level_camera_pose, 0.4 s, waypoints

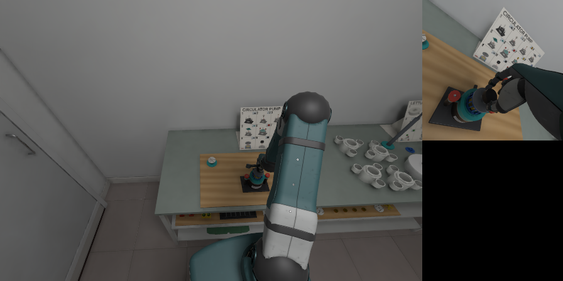R 262 805 544, 0 100 0, 26 0 97, 9, tips 4 30 125, 25 64 125, 6 44 76. Camera 1739, 0 73 68, 100 0 0
R565701386500600500526500597009t500500500i500500500m500500500

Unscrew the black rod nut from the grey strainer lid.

R566701386500600500526500597004t492503499i509499500m500500499
